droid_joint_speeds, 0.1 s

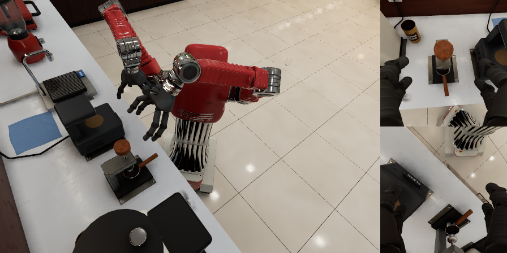R joints 26 147 22 118 -23 91 122, 299 -264 231, 0 0 -100, 0 100 0, 126, tips 18 -74 147, 18 74 147, -18 74 147, -18 -74 147. L joints 152 4 -95 71 -56 65 -68, 518 -168 341, 43 -52 -74, -77 -64 0, 109, tips 18 63 147, 18 -62 147, -18 -62 147, -18 62 147. Torso joints 271. Camera 932 2 918, -60 -2 -80, -14 99 8

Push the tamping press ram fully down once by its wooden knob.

[0.00, -0.01, -0.01, 0.00, 0.00, 0.00, 0.00, 0.00, 0.000, 0.000, 0.000, 0.000, 0.000, 0.000, 0.000, 0.000, 0.000, 0.000, 0.000, 0.000, 0.00, -0.01, 0.00, -0.01, 0.00, 0.00, 0.00, 0.00, 0.000, 0.019, 0.000, 0.000, -0.028, -0.005, 0.000, -0.027, -0.004, 0.000, 0.028, -0.004, 0.000]
